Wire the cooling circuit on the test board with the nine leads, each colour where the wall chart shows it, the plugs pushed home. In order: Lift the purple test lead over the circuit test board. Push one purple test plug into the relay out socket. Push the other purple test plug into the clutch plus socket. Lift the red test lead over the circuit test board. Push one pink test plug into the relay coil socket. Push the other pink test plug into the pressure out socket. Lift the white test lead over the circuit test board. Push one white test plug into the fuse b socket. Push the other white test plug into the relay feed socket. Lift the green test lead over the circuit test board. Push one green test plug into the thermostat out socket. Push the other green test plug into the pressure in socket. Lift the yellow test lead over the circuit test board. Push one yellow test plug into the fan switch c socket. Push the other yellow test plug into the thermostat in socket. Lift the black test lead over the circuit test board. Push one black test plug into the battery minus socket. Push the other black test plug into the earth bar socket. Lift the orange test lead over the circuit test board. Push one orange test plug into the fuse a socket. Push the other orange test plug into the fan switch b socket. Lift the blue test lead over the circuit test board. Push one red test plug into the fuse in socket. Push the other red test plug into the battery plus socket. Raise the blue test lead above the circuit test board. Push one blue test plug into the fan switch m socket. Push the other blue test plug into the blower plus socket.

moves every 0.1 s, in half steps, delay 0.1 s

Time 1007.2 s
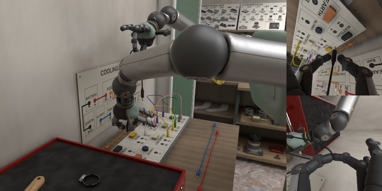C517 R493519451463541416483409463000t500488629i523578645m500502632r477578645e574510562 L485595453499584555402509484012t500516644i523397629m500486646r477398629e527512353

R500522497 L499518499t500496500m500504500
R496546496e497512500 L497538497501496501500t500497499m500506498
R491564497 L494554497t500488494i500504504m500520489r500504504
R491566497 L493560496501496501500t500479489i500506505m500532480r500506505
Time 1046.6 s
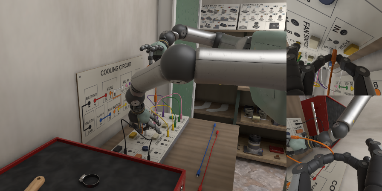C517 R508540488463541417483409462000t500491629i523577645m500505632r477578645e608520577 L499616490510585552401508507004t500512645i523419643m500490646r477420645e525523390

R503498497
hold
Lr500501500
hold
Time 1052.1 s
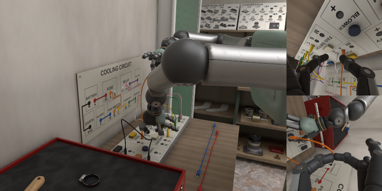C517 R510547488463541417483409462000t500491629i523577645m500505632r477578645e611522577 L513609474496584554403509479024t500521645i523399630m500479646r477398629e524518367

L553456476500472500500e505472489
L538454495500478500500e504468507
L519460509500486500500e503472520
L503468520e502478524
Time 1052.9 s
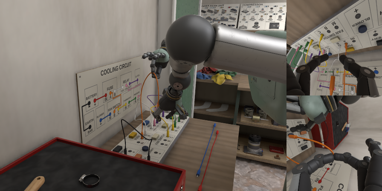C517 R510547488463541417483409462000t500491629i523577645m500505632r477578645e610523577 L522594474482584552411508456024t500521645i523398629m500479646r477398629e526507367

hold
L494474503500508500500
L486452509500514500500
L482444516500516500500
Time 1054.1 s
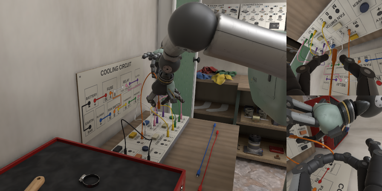C517 R510547488463541417483409462000t500491629i523577645m500505632r477578645e610523577 L517581481489584553406508467024t500521645i523398629m500479646r477398629e527501371

L504498496500502500500t500499500m500501500
Lt500496500m500504500
L503498494
Lt500496500m500504500
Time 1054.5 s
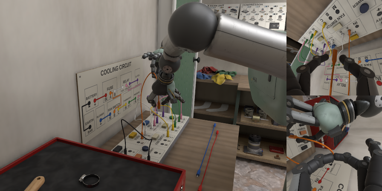C517 R510547488463541417483409462000t500491629i523577645m500505632r477578645e611523577 L518581481489584554406509468022t500520645i523398629m500481646r477398629e527501371

Lt500496500m500504500
L501500499t500496500m500504500
Lt500496500m500504500
R504502498 L503504500t500496500m500504500
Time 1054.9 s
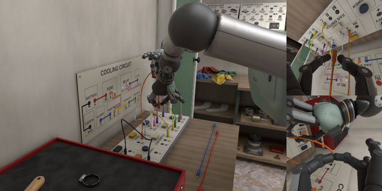C517 R510547488463541417483409462000t500491629i523577645m500505632r477578645e611523577 L518581481489584554406509468012t500515645i523398629m500485646r477398629e527501370

R510526504 L510524504t500496500m500504500e496510507
R519554509 L519546507501502501500t500501500m500501500e493524516
R524572512 L526562513501504501500t500492496i500502502m500515493r500502502e489540520
R529580513499500501500 L527574515501504501500t500482491i500504504m500528484r500504504e488550524
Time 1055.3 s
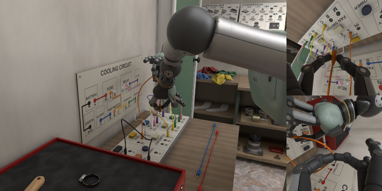C517 R512553489463541417483409462000t500491629i523577645m500505632r477578645e613524578 L519586482489584554406508468008t500513645i523398629m500487647r477398629e526504372

R527582515 L527576515501504501500t500476486i500506505m500535477r500506505e491548527
R526578513 L526576513501504501500i500506505m500533479r500506505
R522572509 L520572511501504501500i500506505m500534479r500506505
R514564505 L516564507t500478488i500506505r500506505
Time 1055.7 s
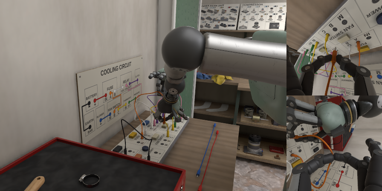C517 R518571493463540417484409463000t500491629i523577645m500505632r477578645e618527578 L525603485490583555405508471004t500511643i523403634m500490645r477403634e524514378

R507552501 L507550501i500507505r500507505
R504538498 L504538498
R503520497 L503520497
Li500504502m500534478r500504502
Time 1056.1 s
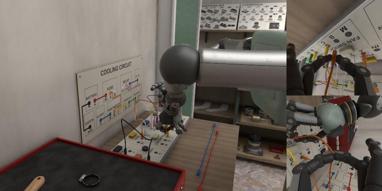C517 R519583494463540416484409463000t500491629i523577645m500505632r477578645e618529578 L526615487491583555404508472003t500511643i523410639m500490645r477410639e524523380

Li500504502r500504503
Li500505503r500505503
R503498500501500499500 L500500497i500505502r500503502
R504504501504500498500 L501506496497500497500i500504502r500499499
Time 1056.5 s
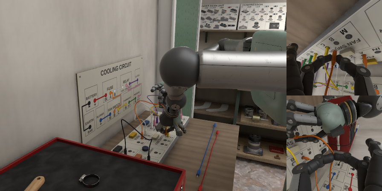C517 R519584494463541417484409463000t500491629i523577645m500505632r477578645e617529578 L527616487491583555404508472003t500511643i523415642m500490645r477414642e524524380

R504508504507500498500 L501510493494500495500i500503501r500499499
R506512505510500498500 L503510497496500496500i500504502
R509514508511500497500 L501508501r500502501
R509518511513500498500 L500506503r500503502
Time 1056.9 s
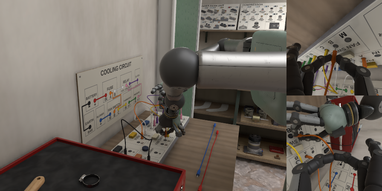C517 R520586495463545419482411459000t500491629i523577645m500505632r477578645e618529578 L527618486493585553404509472003t500511643i523420644m500490645r477415642e524525381

R509520511516502498500 L500504503
R509520511517502497500 L503504500
R509520511515500495500 L504504496r500500499
R510522512515500495500 L503508494e502498504
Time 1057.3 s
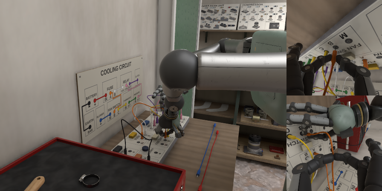C517 R521591498463554424480416450000t500491629i523577645m500505632r477578645e618528578 L526620487493585552404509472003t500511643i523422645m500490645r477418644e524526382

R510524512517502497500 L501510496r500500499e499500507
R510524512517502497500 L501514496r500504502e502508504
R509522511517500497500 L501516496e502512504
R507520510517500497500 L501518496e499510504
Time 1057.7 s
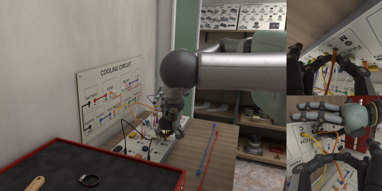C517 R523597502465564432477423440000t500491629i523577645m500504632r477578645e618528578 L526622486493585553404509472003t500511643i523422645m500490645r477419643e524526383

R509520511515502495500 L503522494497500500500e500516506
R507516510514502497500 L504522493e500514506
R505514510513500498500 L503524491e500514503
R507514507510500498500
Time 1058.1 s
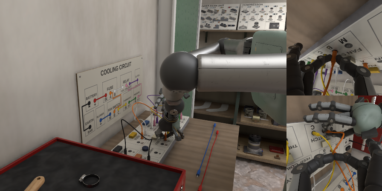C517 R525601504466572440474431432000t500491629i523577645m500504632r477578645e616528578 L526623487493585553404509472003t500511643i523422645m500490645r477422645e524527383

R506514505510500498500 L503516491
R504512504508500497500 L503508494
R504510504507502498500 L503500494
R504508504507502498500 L503496494
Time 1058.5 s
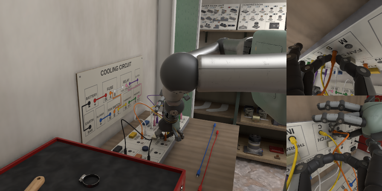C517 R526605506467577445473437427000t500491629i523577645m500504632r477578645e615528578 L526623487493585553404509472003t500510643i523422645m500489645r477422645e524527383

R506504503507500498500 L501492496
R503500500 L501494496
L501498496
hold
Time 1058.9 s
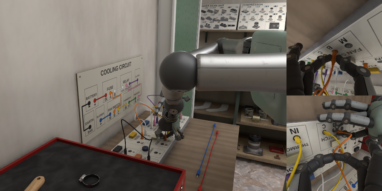C517 R526607507468579448472440425000t500491629i523577645m500504632r477578645e614528578 L526623487493585552404509472003t500511643i523422645m500490645r477422645e524527383

R503498497
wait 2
Lt500483491m500527485
Lt500494497m500510496
Lt500501500m500500501
Lm500499500
Lt500501500
Lm500500499
Lt500503500m500498499
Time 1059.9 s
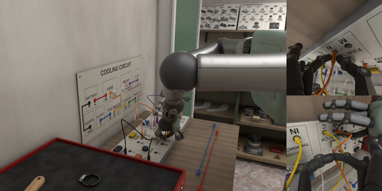C517 R526607507468579448472440425000t500491629i523577645m500504632r477578645e614528578 L526623486493585552404509472009t500513644i523422645m500487646r477422645e524527383

Lt500507500i500492496m500494499r500492496
Lt500507501i500486492m500493500r500486492
Lt500506501i500483489m500495501r500482488
Li500487491r500487491
L503498497i500489492r500489492
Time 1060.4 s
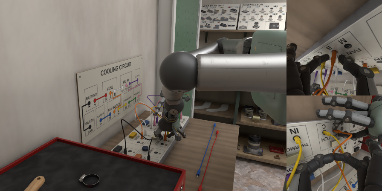C517 R526607507468579448472440425000t500491629i523577645m500504632r477578645e614528578 L526623486493585552404509472021t500519644i523410639m500481646r477410639e524527383

hold
Li500495496r500495496
Li500497497
hold
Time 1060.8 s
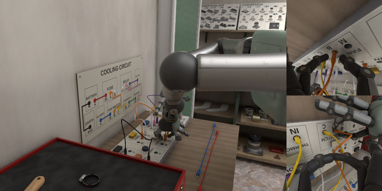C517 R526607507468579448472440425000t500491629i523577645m500504632r477578645e614528578 L526623486493585552404509472023t500521645i523399630m500480646r477398630e524527383

hold
R501498496506502497500t500505498i500503499m500489493r500502499 L505486472
R501496496514502494500t500493508i500512494m500506506r500511494 L508468447
R500494494517500494500t500472515i500518490m500528512r500517490e465486497 L508442445e501456446
R501494496517502494500t500465514i500514492m500538513r500519488 L507420455e504440455
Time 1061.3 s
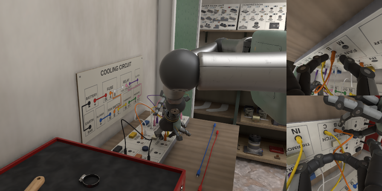C517 R526607507469582452470444423000t500490631i523581644m500504633r477581643e612528577 L527620481493585552404509472023t500521645i523398629m500480647r477398629e523524377

R501492499518502492500i500513491m500532508r500515489 L505408463e509432459
R504494498518502492500i500508493r500508494 L498406465
R500492497517502494500i500505496r500505496 L482416455500498500500
R501494496518502492500i500504496m500503500 L467430444
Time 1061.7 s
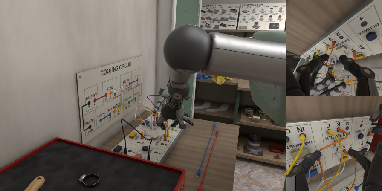C517 R526606507473589464467456417066t500457645i523598633m500541647r477600631e605525576 L527601472492585552404509472023t500521645i523398629m500480647r477398629e525510367

R500492494518502492500 L453442436501496499500
R500490494517500494500t500500499i500504496 L444452431503494500500e523474429
R500490497517500494500 L444458431501494501500
R501488499518502492500i500504496 L446456432501496501500
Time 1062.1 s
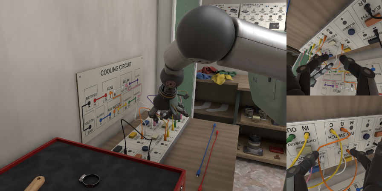C517 R526605507478594476464469412071t500455645i523598633m500544647r477603629e595522574 L518588459491584553406509469023t500521645i523398629m500480647r477398629e529503351

R501488499520502494500 L449460438501496501500
R501486496518502495500 L456466445501496501500
R503484497 L465472456500496500500
R501480499503500500500i500504496 L475480468500496500500
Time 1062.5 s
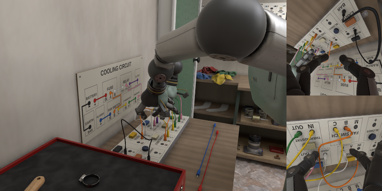C517 R526602507482598489461482410071t500455645i523598633m500544647r477603629e585518570 L506580446488584554406509466023t500521645i523398629m500480647r477398629e535501338

R503476500503498503500 L487488482
R503472500
R501466499502500504500e504484501
R501460499502500504500i500504496e506474500
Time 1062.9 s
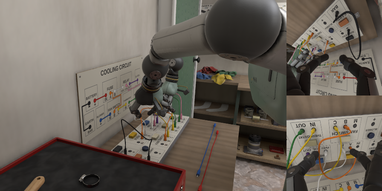C517 R526597507481598491462484409071t500455645i523598633m500544647r477603629e585516570 L503577442488583554407509464023t500521645i523398629m500480647r477398629e537500334

R503454497502498504500e507466498
R503452497503498506500e507462496
R501454499e505462494
R501460499503498503500i500504496e505464494
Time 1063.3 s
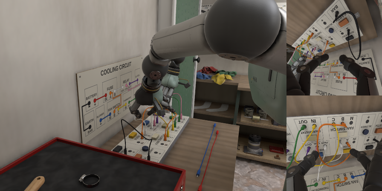C517 R526588507477597492463484408071t500455645i523598633m500544647r477603629e587509569 L502577442488584554407509464023t500521645i523398629m500480647r477398629e537500335

R501476499
hold
hold
hold
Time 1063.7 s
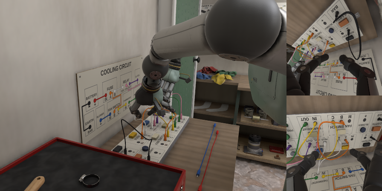C517 R526583507476597493464484408071t500455645i523597634m500544647r477603629e588505569 L503577442488584554407509464023t500521645i523398629m500480647r477398629e537500335

Ri500504496
B500500499
B496501489
B491502472
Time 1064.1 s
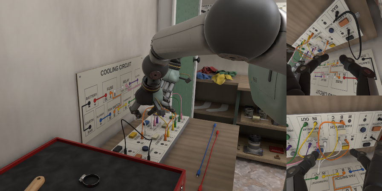C517 R527583507476597493464485408071t500455645i523597634m500544647r477603629e588505569 L503577442488584554407509465023t500521645i523398629m500480647r477398629e537500335

B485504456
Ri500504497 B482505448
B482504448
B486503457
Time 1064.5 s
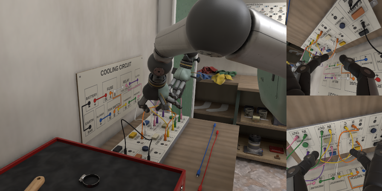C517 R545583519476597496452484414071t500455645i523598633m500544647r477603629e611505571 L512577457495584555403509478023t500521645i523398629m500480647r477398629e532500344

Ri500504496 B492502475
hold
Ri500504497
Ri500502498
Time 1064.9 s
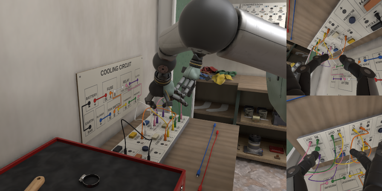C517 R553583523475597498446484417071t500455645i523599632m500544647r477603629e627505571 L517577464499584555402509484023t500521645i523398629m500480647r477398629e529500353

Ri500503497
hold
hold
hold
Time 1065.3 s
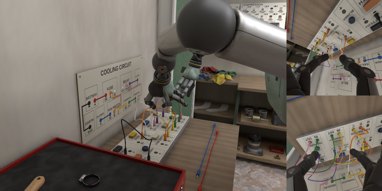C517 R553583523475597498446484417071t500455645i523602629m500544647r477603629e626505571 L517577464499584555402509484023t500521645i523398629m500480647r477398629e529500352

hold
hold
hold
R508500491501490499500t500503496m500497496 L491498478500494500500
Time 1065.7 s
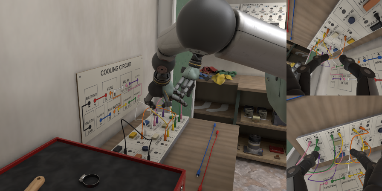C517 R553583523475597498446484417071t500455645i523602629m500544647r477603629e626505571 L516577464499584555402509484023t500521645i523398629m500480647r477398629e529500352

R514502483501480499500t500507491m500493491 L475498457500490500500
R518504473503472497500t500509487m500491487 L466498440501486501500
R520506470503468497500t500510487m500491488 L463498435501484501500
R520506470503466497500t500509491m500491492 L463500437500484500500
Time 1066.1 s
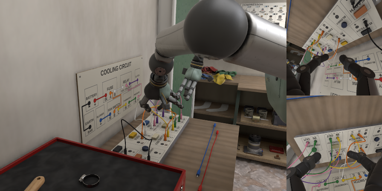C517 R556584519478597495460487409054t500463635i523602629m500534636r477603629e626505571 L511577455494583555403509476023t500521645i523398629m500480647r477398629e531501345

R522506471503464497500m500490497 L467500447500486500500e516502466
R520508473503466494500m500490499 L475498460499488501500
R520508473503466494500t500502501m500489500 L481498468499490501500
R520508473503466497500t500505502m500489500 L490500482
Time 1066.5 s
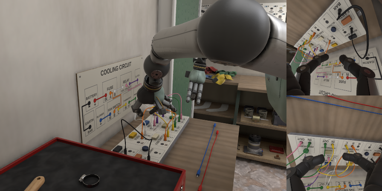C517 R560586513482598492485490402035t500471627i523602629m500523631r477603629e624504570 L504577444488583554406509466023t500521645i523398629m500480647r477398629e534502336

R522506471503464497500t500508502m500495500e484490493
R522506471501466496500t500510501m500495500
R522506471501466496500t500511500m500497500
R520506473503466497500t500499499m500497499r500499501
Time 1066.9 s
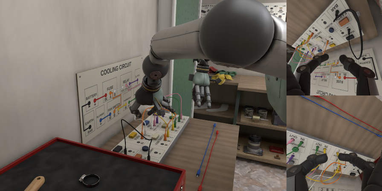C517 R564588507487599490511491401019t500478630i523602629m500515631r477603629e620503569 L503577443487583554407509465023t500521645i523398629m500480647r477398629e535503335

R520506473503466497500t500500498i500497503m500493497r500497503
R520508473504466496500t500500499i500501500m500499500r500499500
R519508471504466496500t500505500
R520506470501466496500t500505500i500501499
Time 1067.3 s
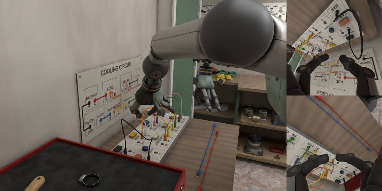C517 R569590501493599490537494407013t500480629i523602629m500511630r477600631e615502567 L503577443487584554407508465023t500521645i523398629m500480647r477398629e535503335

R522506471501466496500t500502500m500499500e471488484
R522508471503466497500t500503498i500499501m500494497r500502498
R520510473503466497500t500502500i500501499m500501500r500505496
R518512475501470496500e463534490
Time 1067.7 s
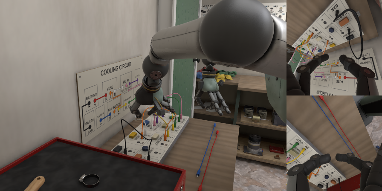C517 R573592494498600491559494420007t500484628i523601631m500509629r477598634e608499564 L503577443487583554407508465023t500521645i523398629m500480647r477398629e535503335

R515510478503474497500r500503497e458580501
R512508484503480497500i500502498r500503497e459598503
R508506491501488499500r500503497e476566502 L503498500
hold
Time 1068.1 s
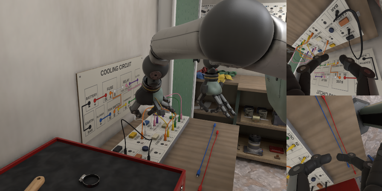C517 R576594490502600493573493432010t500485629i523601631m500512630r477599632e599512563 L503577443487583554407508465023t500521645i523398629m500480647r477398629e535503335

R503498500
hold
Rr500504496
hold
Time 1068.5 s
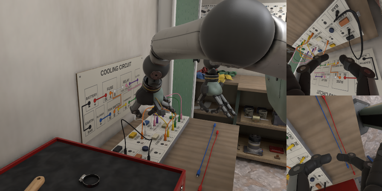C517 R576594490502600493573494432010t500485629i523601631m500513630r477600632e599515563 L503577443487583554407508465023t500521645i523398629m500480647r477398629e535503335

hold
hold
R503498500 L504498501
R503498503
hold
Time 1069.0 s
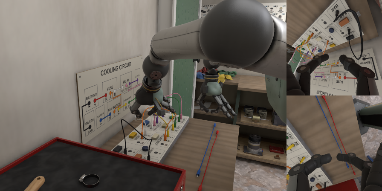C517 R576594490502600493573494432009t500485629i523601631m500513630r477600631e599515563 L503577443487583554407509465023t500521645i523398629m500480647r477398629e535503335

R503500500
hold
hold
R505518494500494500500e493504496
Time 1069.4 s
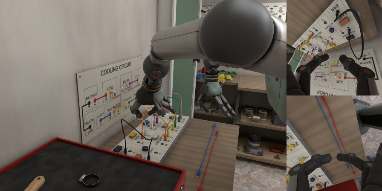C517 R576594490502600493573494432009t500485629i523601631m500513630r477600631e599515563 L503577443487583554407508465023t500521645i523398629m500480647r477398629e535503335

R511546486500486497500e478502488
R514572480500478497500e465500478
R518590475501472499500e451502468
R518592475501472499500e445510459
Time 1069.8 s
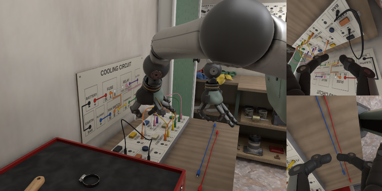C517 R578606487505600494581493442010t500485629i523601631m500513630r477600631e594515560 L503577443487583554407508465023t500521645i523398629m500480647r477398629e535503335

R518582478501476499500e452526466
R515568481501480499500
R514556485501484499500
R508534491500490500500
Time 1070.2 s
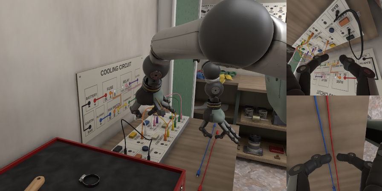C517 R581624483507600496590492457010t500485629i523601631m500513630r477600631e583521552 L503577443487583554407509465023t500521645i523398629m500480647r477398629e535503335

hold
R504500498
hold
L501500501
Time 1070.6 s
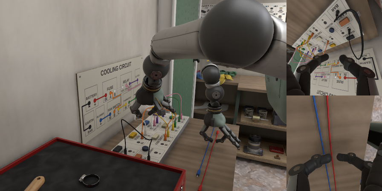C517 R582627482507600497591492459010t500485629i523601631m500513630r477600631e581525550 L503577443487583554407508465023t500521645i523398629m500480647r477398629e535503335

R500508503
R499524504
R499532504 L503498500
R500532503
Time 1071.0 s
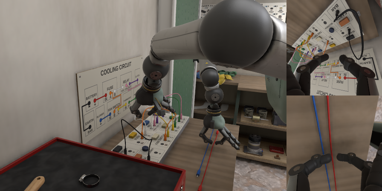C517 R581631483508600496591492459010t500485629i523601631m500513630r477600631e582526551 L503578443487583554407508465023t500521645i523398629m500480647r477398629e535503335

R501528501
R503522500
R501512499
R503504500500498500500
